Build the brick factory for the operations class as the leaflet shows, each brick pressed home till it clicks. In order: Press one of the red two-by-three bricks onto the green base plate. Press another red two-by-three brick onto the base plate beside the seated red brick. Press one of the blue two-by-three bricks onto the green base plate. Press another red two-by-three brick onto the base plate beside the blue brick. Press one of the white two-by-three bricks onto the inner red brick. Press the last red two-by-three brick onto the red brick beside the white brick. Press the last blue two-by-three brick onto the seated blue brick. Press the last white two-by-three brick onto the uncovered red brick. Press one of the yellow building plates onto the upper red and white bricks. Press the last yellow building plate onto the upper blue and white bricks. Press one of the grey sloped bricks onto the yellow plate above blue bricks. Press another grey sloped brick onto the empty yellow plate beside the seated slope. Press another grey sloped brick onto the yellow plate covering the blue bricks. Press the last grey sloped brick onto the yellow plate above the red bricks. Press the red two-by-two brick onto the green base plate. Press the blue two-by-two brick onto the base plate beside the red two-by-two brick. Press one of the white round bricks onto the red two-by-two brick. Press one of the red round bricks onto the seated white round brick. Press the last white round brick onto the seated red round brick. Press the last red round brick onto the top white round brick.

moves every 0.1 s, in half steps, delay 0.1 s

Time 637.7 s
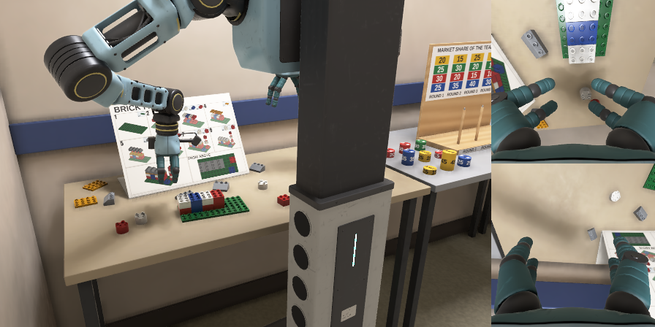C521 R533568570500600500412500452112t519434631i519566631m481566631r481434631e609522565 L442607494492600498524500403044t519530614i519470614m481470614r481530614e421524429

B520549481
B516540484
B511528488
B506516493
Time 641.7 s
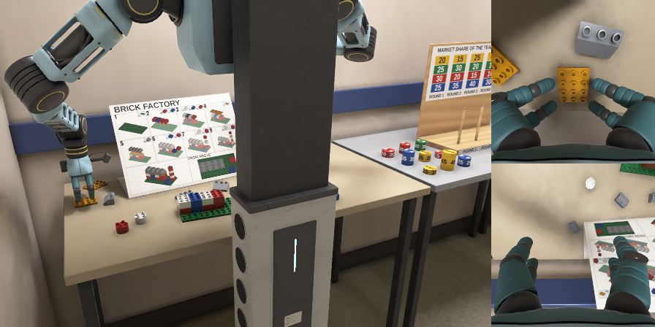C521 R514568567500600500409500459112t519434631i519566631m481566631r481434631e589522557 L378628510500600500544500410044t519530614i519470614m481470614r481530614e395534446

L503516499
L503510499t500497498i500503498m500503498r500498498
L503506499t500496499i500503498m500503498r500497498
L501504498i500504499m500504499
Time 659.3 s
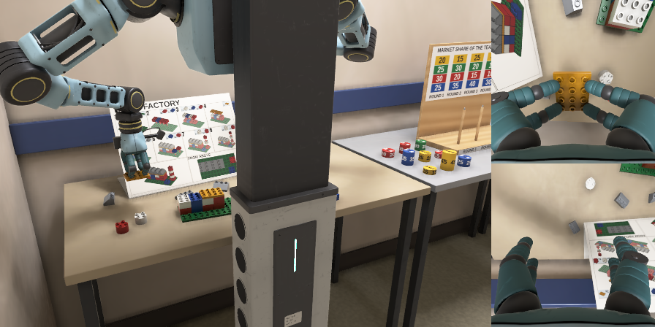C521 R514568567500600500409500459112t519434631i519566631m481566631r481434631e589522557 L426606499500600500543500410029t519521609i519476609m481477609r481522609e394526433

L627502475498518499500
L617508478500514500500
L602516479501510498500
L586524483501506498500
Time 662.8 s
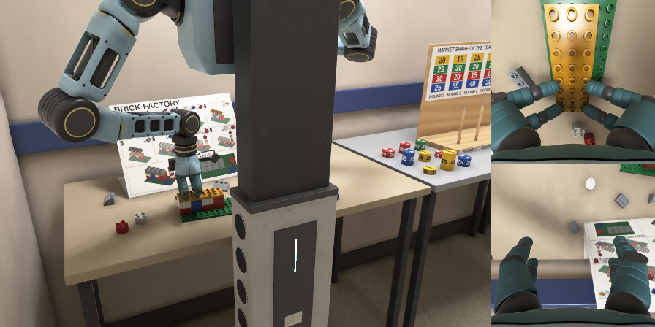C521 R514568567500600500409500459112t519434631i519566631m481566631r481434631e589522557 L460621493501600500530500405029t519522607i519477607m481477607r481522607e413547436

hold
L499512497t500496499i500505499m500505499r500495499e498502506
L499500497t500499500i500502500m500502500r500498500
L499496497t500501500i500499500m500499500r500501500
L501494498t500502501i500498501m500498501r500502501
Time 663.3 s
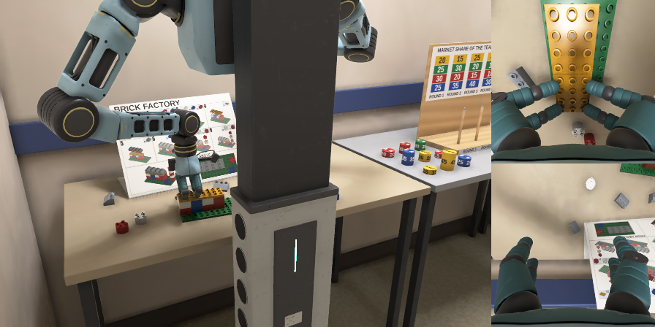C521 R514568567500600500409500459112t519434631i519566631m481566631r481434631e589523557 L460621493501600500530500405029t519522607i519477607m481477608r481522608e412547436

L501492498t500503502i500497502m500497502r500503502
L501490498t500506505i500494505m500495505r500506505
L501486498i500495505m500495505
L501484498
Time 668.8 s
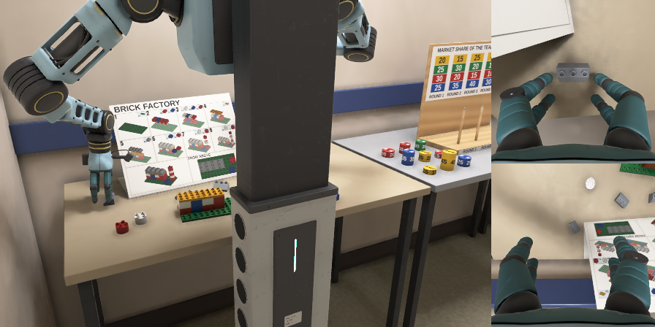C521 R514568567500600500409500459112t519434631i519566631m481566631r481434631e589522557 L392624510491600497527500404058t519537631i519463631m481463631r481537631e396534444

hold
hold
hold
L501500498t500495500i500505500m500505500r500495500
hold
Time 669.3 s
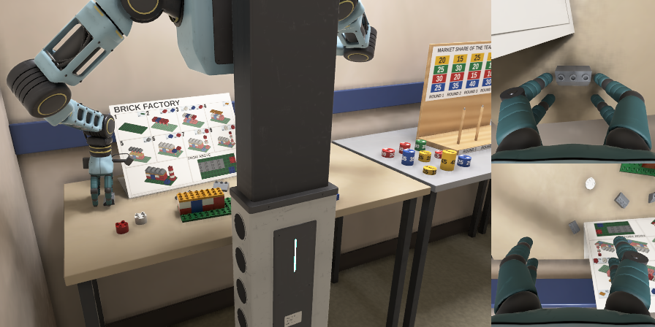C521 R514568567500600500409500459112t519434631i519566631m481566631r481434631e589522557 L392626510491600498527500404058t519537631i519463631m481463631r481537631e396535444

Lt500495500i500505500m500505500r500495500
Lt500495500i500505500m500505500r500495500
Lt500497500
Lt500495499i500508499m500507499r500493499
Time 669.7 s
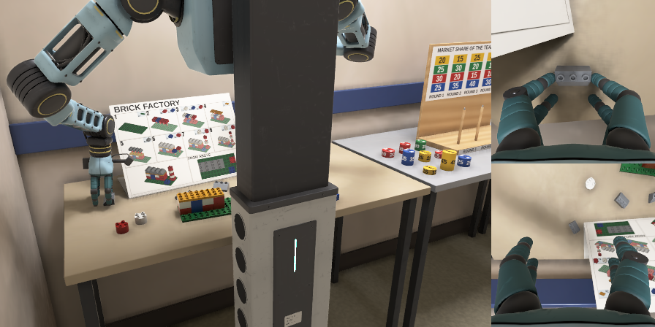C521 R514568567500600500409500459112t519434631i519566631m481566631r481434631e589522557 L392627510491600498527500404046t519531631i519469631m481469631r481531631e396535444

Lm500506499r500494499
Lt500495499i500508499m500506499r500494499
L503496499t500495499m500504499r500496499
L503492499
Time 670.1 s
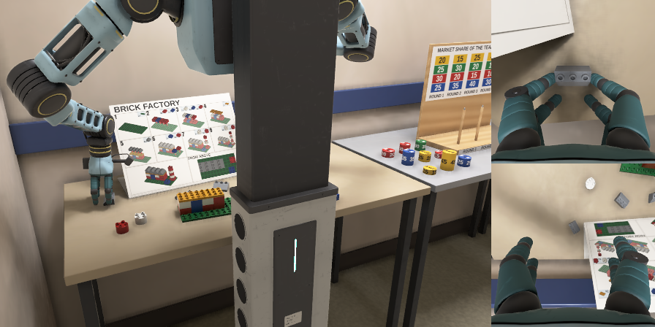C521 R514568567500600500409500459112t519434631i519566631m481566631r481434631e589522557 L392627510491600498527500404044t519530631i519470631m481475630r481525630e396535444

L501486498
L501478498
L501468498
L500462500
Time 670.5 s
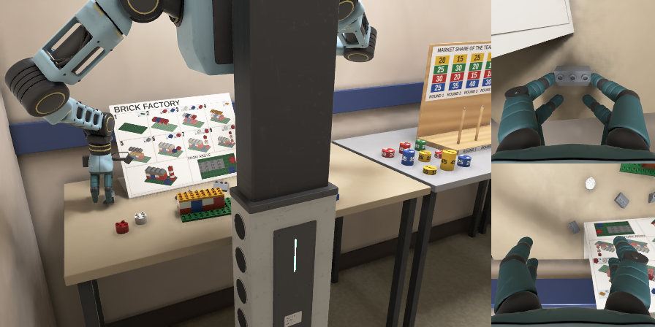C521 R514568567500600500409500459112t519434631i519566631m481566631r481434631e589522557 L392625510491600498527500404044t519529631i519470631m481477630r481523630e396534444

L500468500
L502480501
hold
L503498499
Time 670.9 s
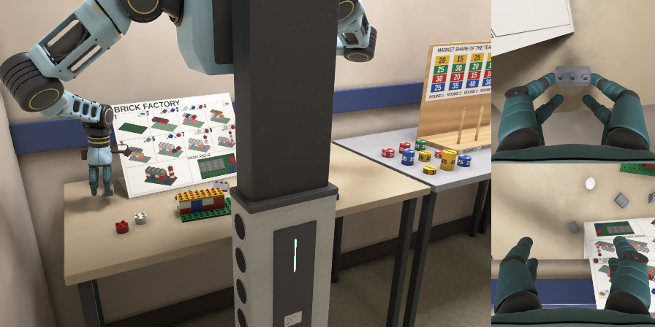C521 R514568567500600500409500459112t519434631i519566631m481566631r481434631e589522557 L392619510491600498527500404044t519529631i519470631m481477630r481523630e394531442

hold
hold
L504492489500504500500
L508482477500508500500
L517472461500516500500
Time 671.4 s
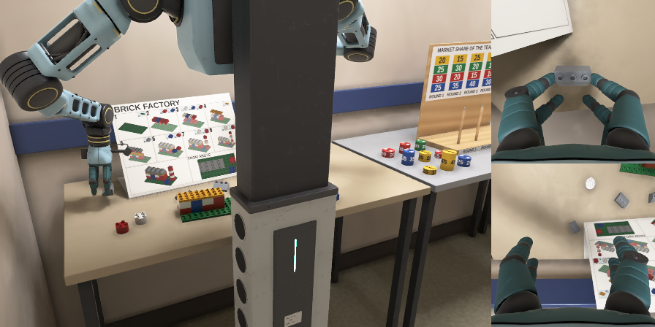C521 R514568567500600500409500459112t519434631i519566631m481566631r481434631e589522557 L392618509491600498526500403044t519529631i519470631m481477630r481523630e394531442

L528464455500522500500
L544460464500530500500
L557458481501538498500
L570458500501556498500
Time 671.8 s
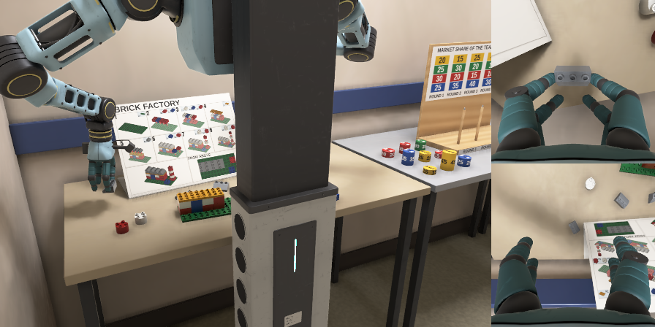C521 R514568567500600500409500459112t519434631i519566631m481566631r481434631e589522557 L398612503491600499511501401044t519529631i519470631m481477630r481523630e391523436

L580460514500574500500
L582462521500588500500
L580468520500596500500
L573474514498600499500
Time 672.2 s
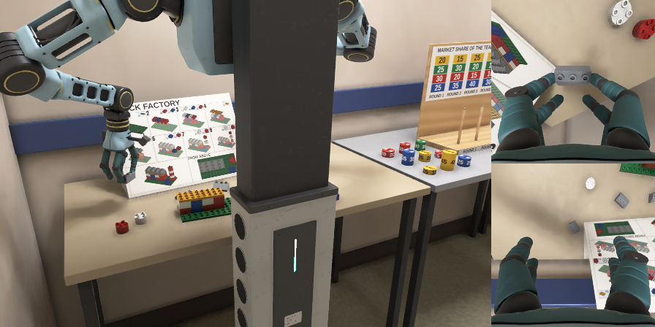C521 R514568567500600500409500459112t519434631i519566631m481566631r481434631e589522557 L411605505491600504466501406044t519529631i519470631m481477630r481523630e390522437

L571478509499602497500
L566480503499602497500
L563482500501602498500
L563482496500602500500
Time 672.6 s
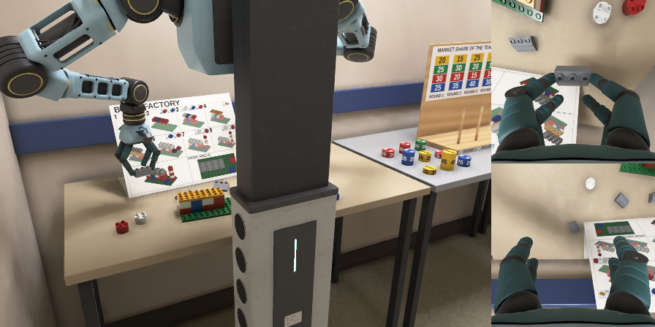C521 R514568567500600500409500459112t519434631i519566631m481566631r481434631e589522557 L424601507496600507417501444044t519529631i519470631m481477630r481523630e390524439

L561484493500602500500
L563484489500602500500
L563486488499602497500
L565486484499602497500
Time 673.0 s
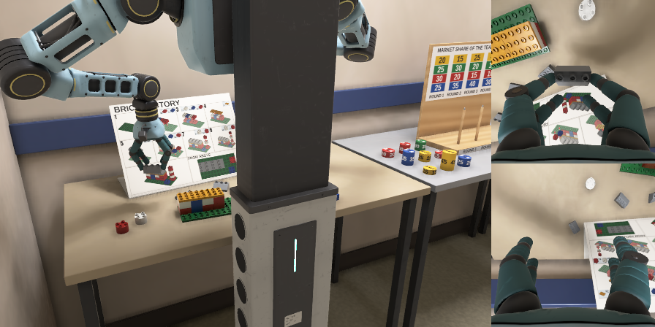C521 R514568567500600500409500459112t519434631i519566631m481566631r481434631e589522557 L435598506501600508400500505044t519529631i519470631m481477630r481523630e390525442

L570488481498600499500
L577490477500600500500
L583494473500598500500
L589502469500590500500
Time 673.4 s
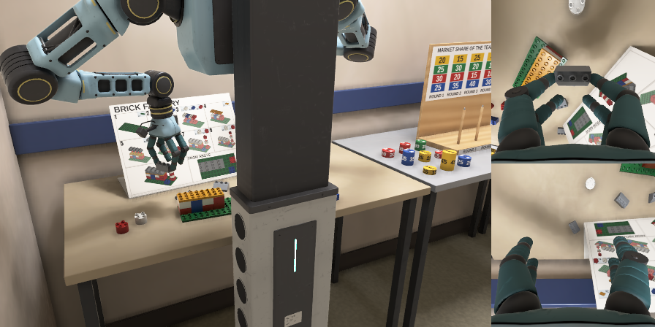C521 R514568567500600500409500459112t519434631i519566631m481566631r481434631e589522557 L448597503506600506422501562044t519529631i519470631m481477630r481523630e391528446

L591512467498578499500
L580528470498560499500t500496500i500509498
L564540473500544500500
L543552479501530498500
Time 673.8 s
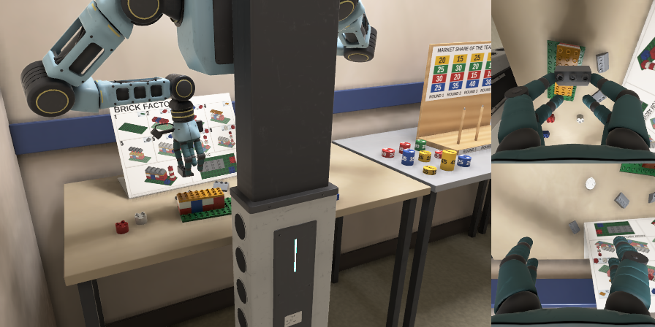C521 R514568567500600500409500459112t519434631i519566631m481566631r481434631e589522557 L463600498507600502458502591044t519530631i519470631m481477630r481523630e396536452

L526556486501520498500
L511552493500512500500
L505540497500506500500
L501522498
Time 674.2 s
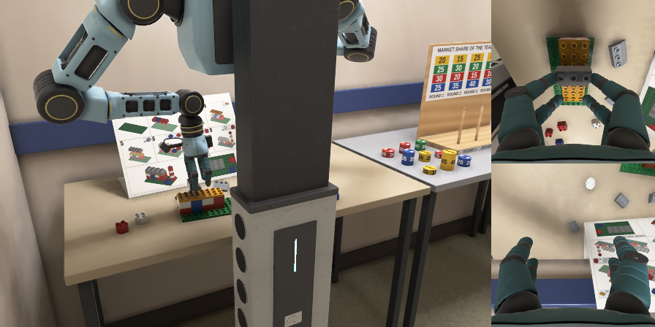C521 R514568567500600500409500459112t519434631i519566631m481566631r481434631e589522557 L468609496508600501469502595044t519530631i519470631m481477630r481523630e400541453

hold
L499502497
hold
L501500498
Lt500492499i500511498m500504500r500496500
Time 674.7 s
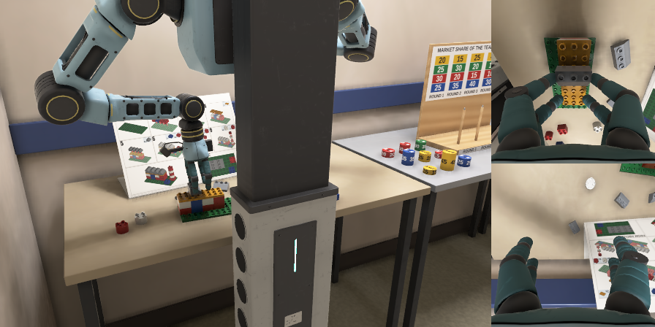C521 R514568567500600500409500459112t519434631i519566631m481566631r481434631e589522557 L468611496508600501470502595043t519530631i519470631m481477630r481523630e401541454

L500500500t500484496i500522494m500515496r500485496
L498502499502498501500t500477492i500534487m500525489r500474489
L498506499t500475491i500537484m500524488r500476488
L499506497t500474491i500540483m500518491r500482491
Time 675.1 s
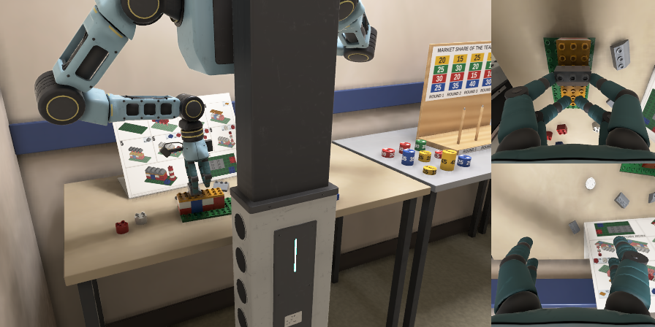C521 R514568567500600500409500459112t519434631i519566631m481566631r481434631e589522557 L467611496508600501469501595041t519528630i519470631m481494624r481506624e401541454

L501506498m500512494r500488494
L501506498
L501506498
L501506498
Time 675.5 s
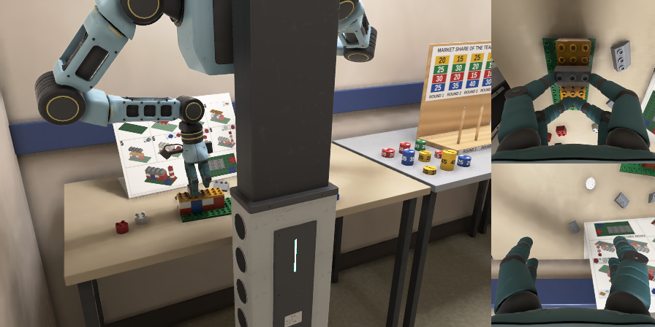C521 R514568567500600500409500459112t519434631i519566631m481566631r481434631e589522557 L467613496508600502469501595041t519527630i519471631m481494624r481505625e401541453

L501508498
L501510498
L501514498
L501518498
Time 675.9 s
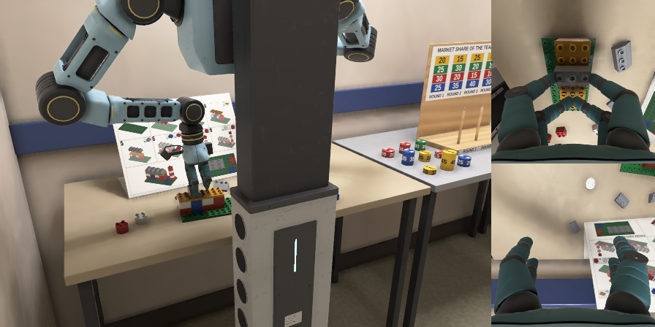C521 R514568567500600500409500459112t519434631i519566631m481566631r481434631e589522557 L467613496507600502469501595041t519527630i519471631m481494624r481505625e401542453

L499522497
L499522497
hold
hold
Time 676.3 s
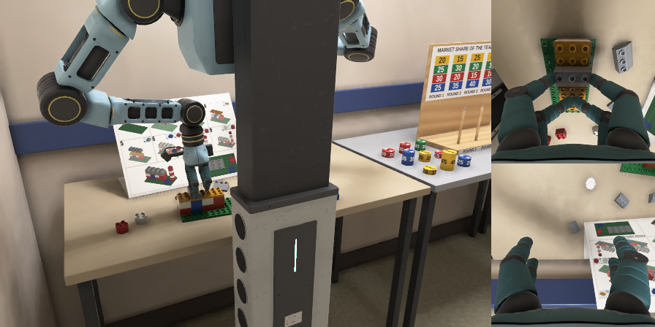C521 R514568567500600500409500459112t519434631i519566631m481566631r481434631e589522557 L467615496507600501469501595041t519527630i519470631m481494624r481505625e402542454

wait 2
L499508496t500487497i500521494m500506497r500494497
L499500496t500501500i500501500m500499500r500499500
L499498496t500502500i500498500m500498500r500502500
L501496498t500504500i500496500m500496500r500504500
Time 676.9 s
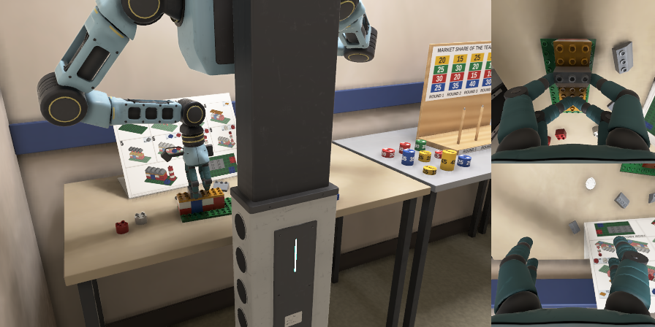C521 R514568567500600500409500459112t519434631i519566631m481566631r481434631e589523557 L467615496507600501469501595043t519528630i519470631m481493625r481506625e402542454

L501494498t500510500i500490500m500483503r500518503
L501490498t500511501i500490500m500477505r500523505
L501482498t500505501i500496500m500478505r500522505
L498472499t500499500i500501500m500485503r500516503
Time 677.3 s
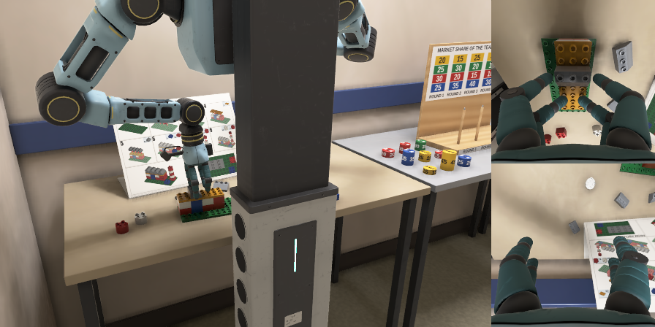C521 R514568567500600500409500459112t519434631i519566631m481566631r481434631e589522557 L467614496507600502469501595060t519538630i519462631m481480628r481520628e401542453

L496458501500496500500t500497500i500503500m500491501r500510501
L488448504500488500500m500495501
L474446514500470500500
L461452523500450500500
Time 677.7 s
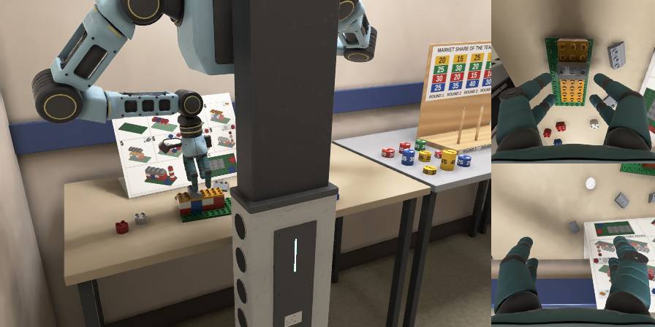C521 R514568567500600500409500459112t519434631i519566631m481566631r481434631e589522557 L466607496508600502466501594058t519537631i519462631m481465631r481535631e400540453

L452460528500436500500m500499500
L451468532502432501500
L455476533502440501500
L459482535502452501500
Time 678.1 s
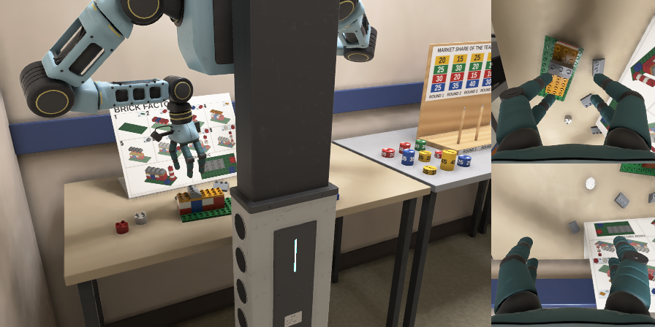C521 R514568567500600500409500459112t519434631i519566631m481566631r481434631e589522557 L459599501507600504436501577058t519537631i519463631m481463631r481536631e396536451

L466488531500468500500
L473492525500482500500
L485494514
hold
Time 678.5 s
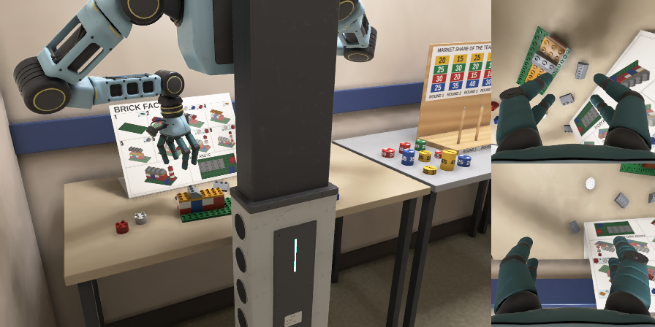C521 R514568567500600500409500459112t519434631i519566631m481566631r481434631e589522557 L452597507506600506420501560058t519537631i519463631m481463631r481536630e395534450

hold
L501500498
hold
B500499500
B497494500
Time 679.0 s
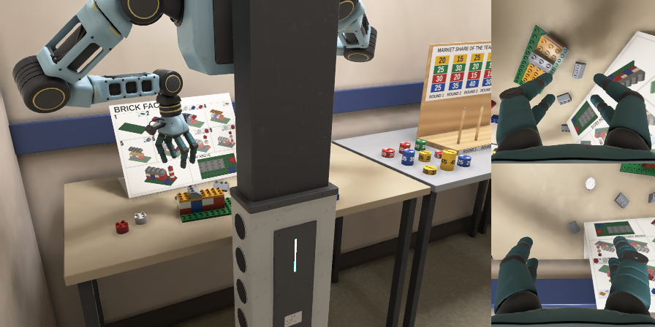C521 R514568567500600500409500459112t519434631i519566631m481566631r481434631e589522557 L451596508505600506420501560058t519537631i519463631m481463631r481536630e395534450

B492483500
B486471501
B482460501
B478452501
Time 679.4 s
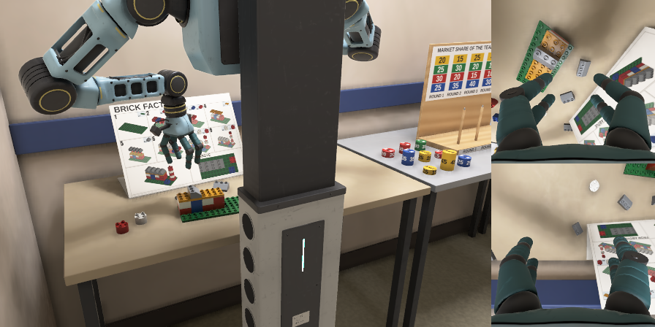C521 R519567567500600500409500458112t519434631i519566631m481566631r481434631e596522557 L457597507506600506420501559058t519537631i519463631m481463631r481536630e402534450

B475445501
B473442502
L498500499 B473442502
B475445501
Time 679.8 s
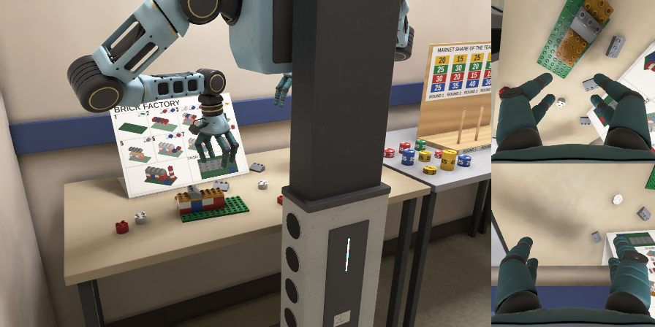C521 R545568567500600500409500458112t519434631i519566631m481566631r481434631e620522557 L483596507505600506419501559058t519537631i519463631m481463631r481536630e426534450

B477450501
B480458501
B485467501
B490478500
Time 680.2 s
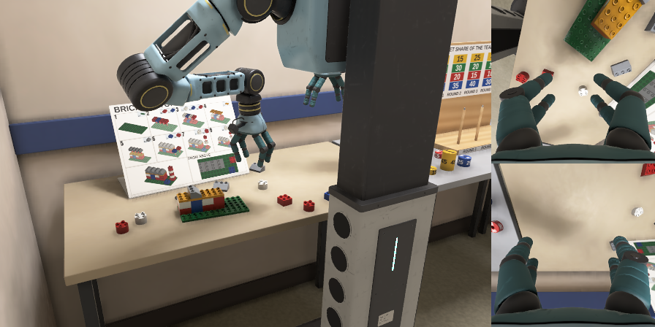C521 R571568567499600500409499458112t519434631i519566631m481566631r481434631e647523557 L509596507505600506419500559058t519537631i519463631m481463631r481536630e454534449

hold
hold
hold
hold
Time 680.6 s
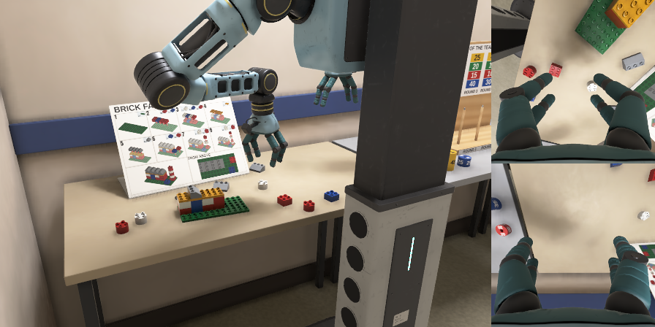C521 R575568567499600500409499458112t519434631i519566631m481566631r481434631e649523557 L513596507505600506419500559058t519537631i519463631m481463631r481536630e456534449

hold
hold
hold
hold
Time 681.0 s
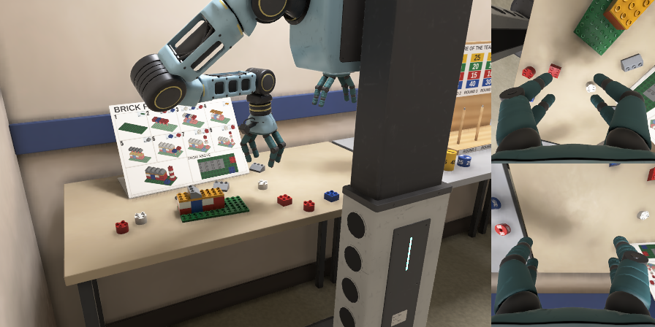C521 R574568567500600500409500458112t519434631i519566631m481566631r481434631e650522557 L513596507505600506419501559058t519537631i519463631m481463631r481536630e456534449

hold
L487502502500498500500
L472506507500494500500
L453510514500488500500
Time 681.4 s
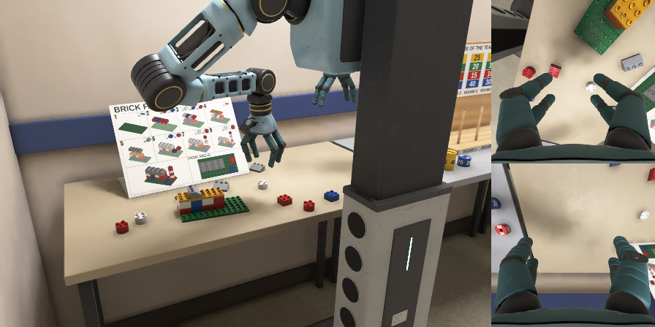C521 R574568567500600500409500458112t519434631i519566631m481566631r481434631e650522557 L512597507505600506419501559058t519537631i519463631m481463631r481536630e456534449

L437514519500482500500
L416520524502466501500
L400524528502450501500
L392530525502428501500
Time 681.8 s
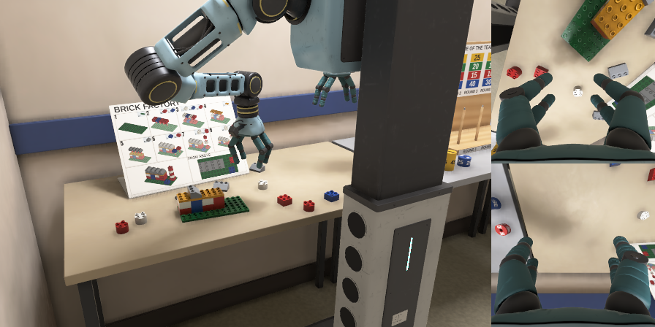C521 R574568567500600500409500458112t519434631i519566631m481566631r481434631e650522557 L501599511505600507413501549058t519537631i519463631m481463631r481536630e453530447

L391532522502412501500
L394534519501402503500
L399532519501400503500
L397536516501402503500
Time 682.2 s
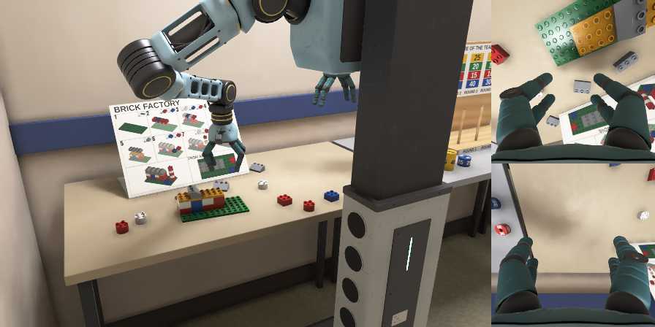C521 R574568567500600500409500458112t519434631i519566631m481566631r481434631e650522557 L482605515501600508400501501058t519537631i519463631m481463631r481536631e452526444

L394540513502410501500
L398542508502426501500
L408540505501446503500
L421536503501464503500
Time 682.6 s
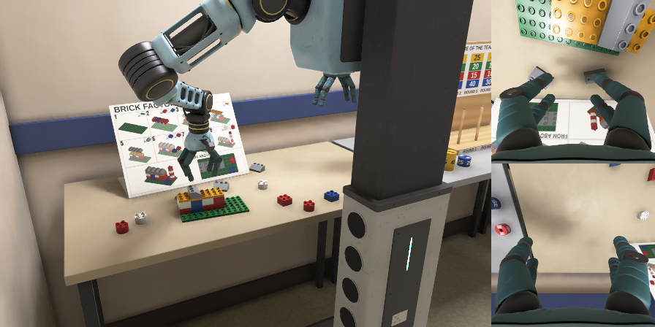C521 R574568567500600500409500458112t519434631i519566631m481566631r481434631e650522557 L463612518496600508415501448058t519537631i519463631m481463631r481536631e453528444

L436532502499478502500
L454526499499488502500
L471520499
L486512497502498501500
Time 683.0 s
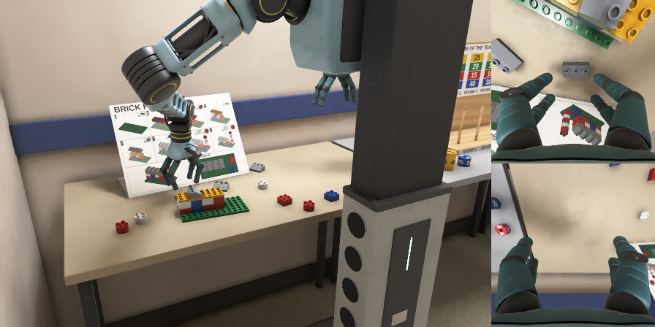C521 R574568567500600500409500458112t519434631i519566631m481566631r481434631e650522557 L450618518494600506426500433058t519537631i519463631m481463631r481536630e454530446

hold
hold
hold
hold
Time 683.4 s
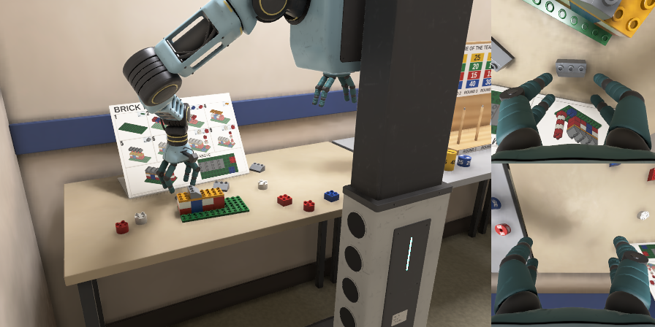C521 R574568567500600500409500458112t519434631i519566631m481566631r481434631e650522557 L448620518494600507426501432058t519537631i519463631m481463631r481536630e454530446

hold
hold
L502498501
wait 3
L504508499499502502500
L509518499499504502500
L509528499
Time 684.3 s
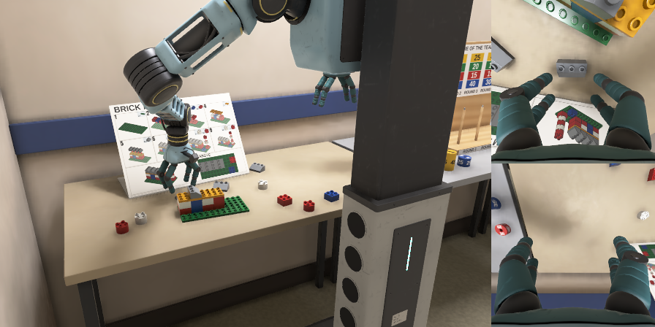C521 R574568567500600500409500458112t519434631i519566631m481566631r481434631e650522557 L449621519494600507426500433058t519537631i519463631m481463631r481536630e454531447

L507530498
L503524499
L501516498
hold
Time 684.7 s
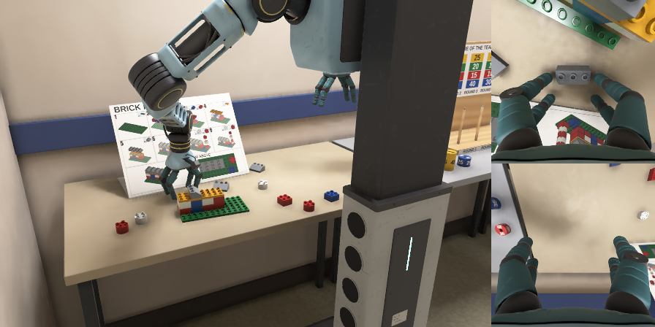C521 R574568567500600500409500458112t519434631i519566631m481566631r481434631e650522557 L450626519494600507425500434058t519537631i519463631m481463631r481536630e456533448

hold
hold
Lt500495500i500505500m500505500r500495500
hold
Lt500495500i500505500m500505500
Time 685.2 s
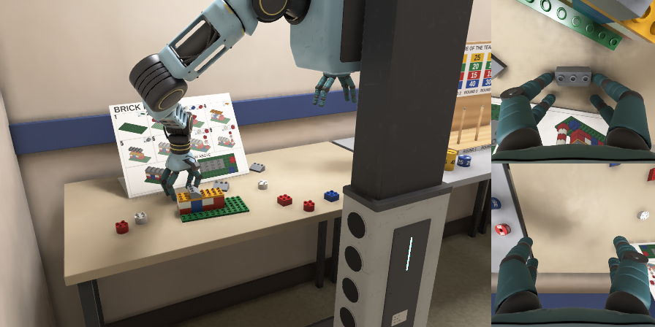C521 R574568567500600500409500458112t519434631i519566631m481566631r481434631e650522557 L450627519494600507425500434051t519533631i519466631m481466631r481533631e456534448

Lt500495500i500505500m500505500r500495500
Lt500498500i500503500m500503500r500498500
Lt500496499i500507499m500507499r500493499
Li500507499
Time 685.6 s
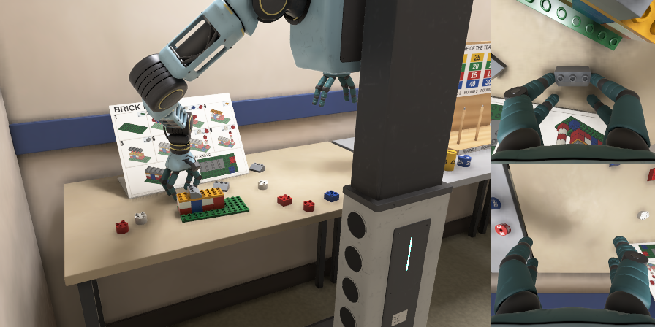C521 R574568567500600500409500458112t519434631i519566631m481566631r481434631e650522557 L450627519494600507425500434046t519530631i519468631m481470631r481530631e456534448

L500494500t500495499i500508499m500506499r500494499
L500486500r500496500
L503474499t500495500m500503500
L503468499
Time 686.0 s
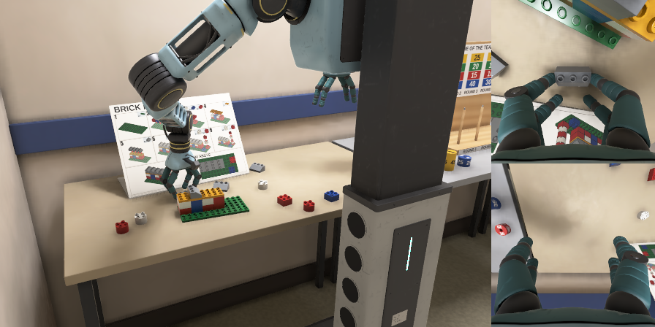C521 R574568567500600500409500458112t519434631i519566631m481566631r481434631e650522557 L449625519494600507425500434044t519529631i519470631m481476630r481524630e456533448

L503464499
L501468498
hold
hold
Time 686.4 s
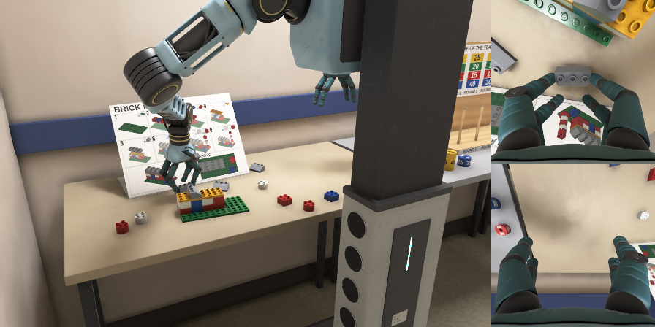C521 R574568567500600500409500458112t519434631i519566631m481566631r481434631e650522557 L450619519493600507425500434044t519529631i519469631m481477630r481523630e454531446

hold
hold
L505486497500506500500
L513472494500514500500
L521454488500528500500
